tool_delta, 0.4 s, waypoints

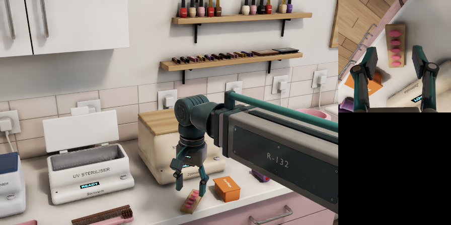R 57 520 760, 0 100 0, -91 0 41, 54. Camera 586, 0 37 93, 100 0 0

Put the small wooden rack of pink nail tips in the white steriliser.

R478502535500500500501
